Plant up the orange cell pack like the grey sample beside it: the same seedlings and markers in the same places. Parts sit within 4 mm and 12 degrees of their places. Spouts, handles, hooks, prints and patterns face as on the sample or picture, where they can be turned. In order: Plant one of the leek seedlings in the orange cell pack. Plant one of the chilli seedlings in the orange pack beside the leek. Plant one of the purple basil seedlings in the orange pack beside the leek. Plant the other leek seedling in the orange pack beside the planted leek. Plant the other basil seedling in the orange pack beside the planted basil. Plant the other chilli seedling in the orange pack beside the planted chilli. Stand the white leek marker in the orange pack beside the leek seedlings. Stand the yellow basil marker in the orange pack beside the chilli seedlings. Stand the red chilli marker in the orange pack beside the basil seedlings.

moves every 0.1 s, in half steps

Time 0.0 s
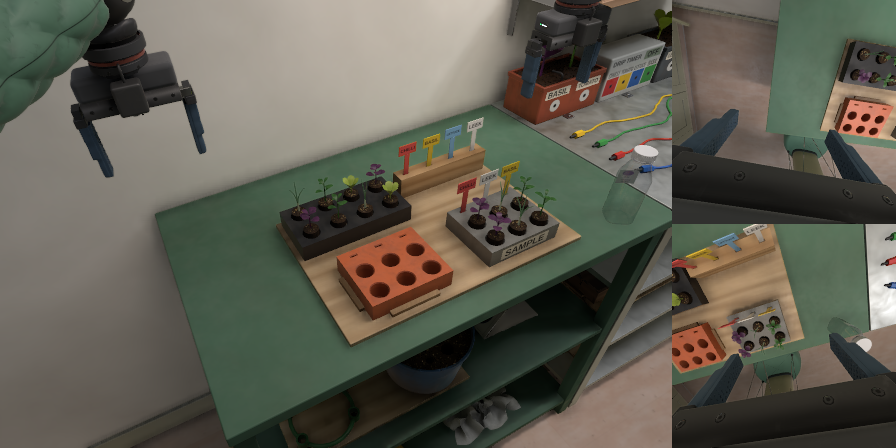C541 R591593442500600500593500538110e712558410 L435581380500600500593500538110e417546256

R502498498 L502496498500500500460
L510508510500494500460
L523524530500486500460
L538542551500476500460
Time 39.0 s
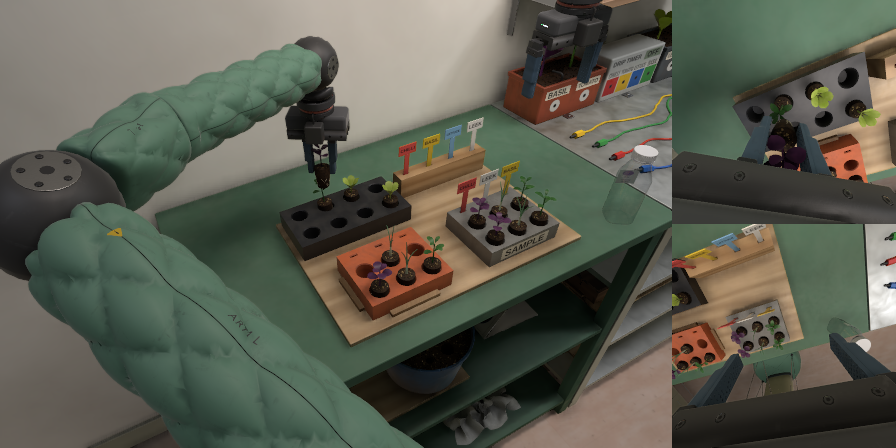C541 R592594443500600500593500538110e712558409 L486630441500600500599500485032e435559325

hold
L498498498
hold
hold
L501472496
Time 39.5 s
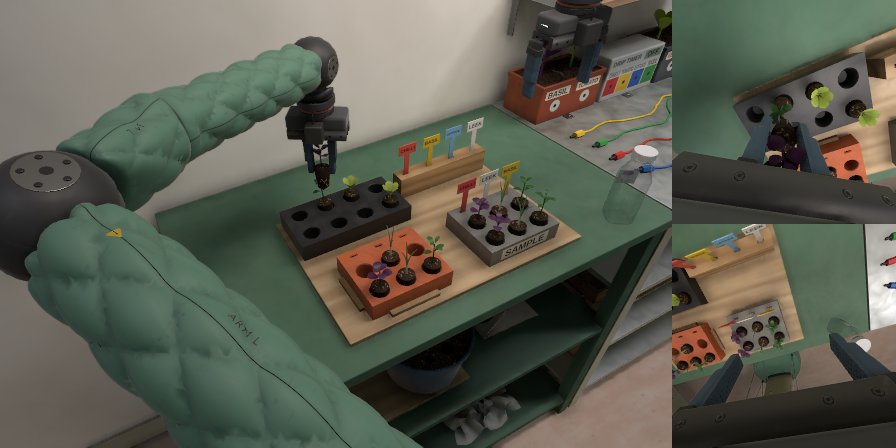C541 R592594443500600500593500538110e712558409 L485630441500600500599500485032e434559325

L504450487
L516448456e498482486
L529462426e487482467
L534476408e480488460
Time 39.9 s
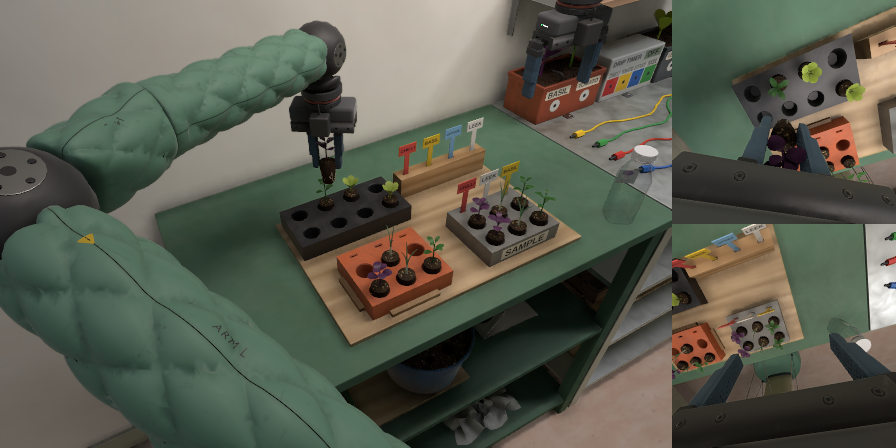C541 R592593443500600500593500538110e712558409 L490621431500600501599500484032e433555319

L537486405e479492460
L537496405502506498500e475500457
L536502409504512499500e473508457
L536510409505514497500e473514459
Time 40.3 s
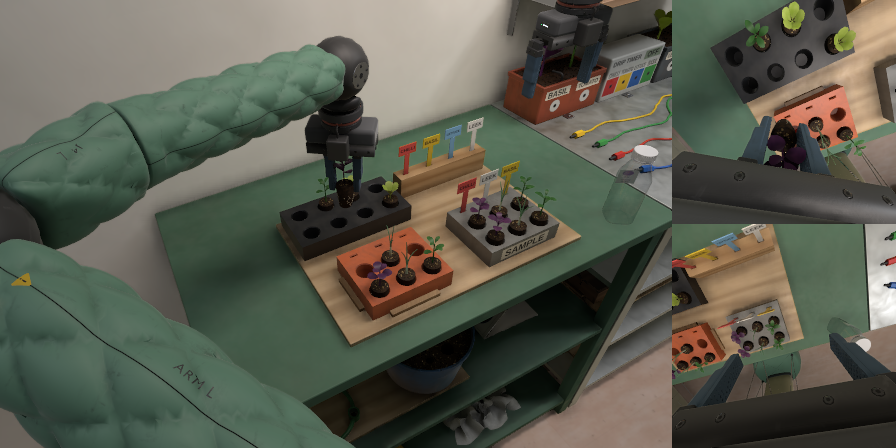C541 R591594443500600500593500538110e712558409 L498621411500600503598501479032e427553307

L536520411505514497500e474516461
L532540422507512497500e477524470
L527560438506512499500
L516570464506514499500
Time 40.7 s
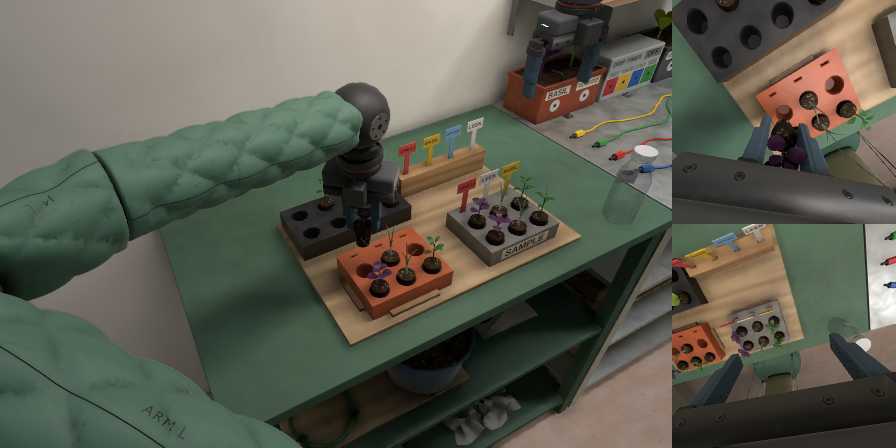C541 R591593442500600500593500538110e712558410 L504631396502600508595501470032e421557298

L506568487507514497500
L501556496507514497500e491534507
L500538500507512497500
L500514498504508499500
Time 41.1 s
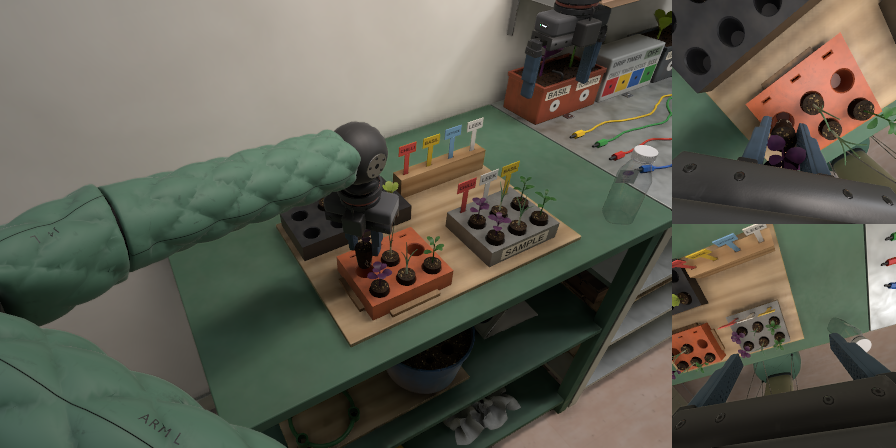C541 R591594443500600500593500538110e712558410 L505643396505599513592501461032e418563297

hold
L500496498
hold
hold
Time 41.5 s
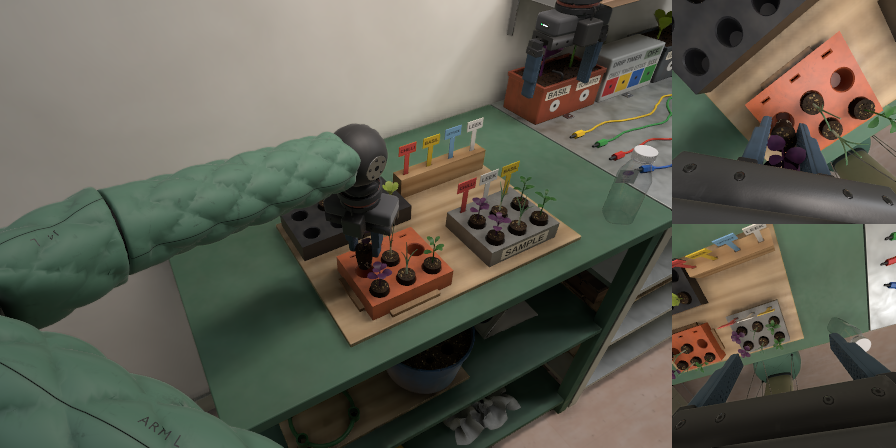C541 R591593443500600500593500538110e712558410 L505642396505599513592501460032e418564297

hold
L502508498
L502520498
L502528498
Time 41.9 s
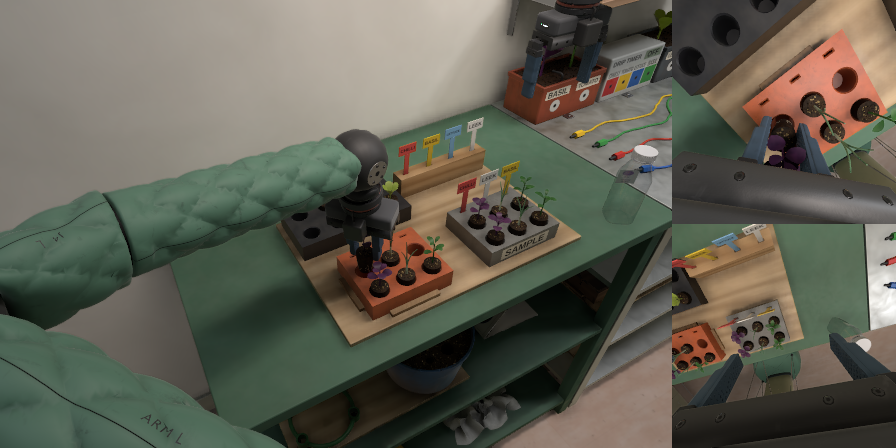C541 R591593443500600500593500538110e712558410 L505646396505599513592501460032e418565298

L500528498
L501524496
L501518496
L500514498
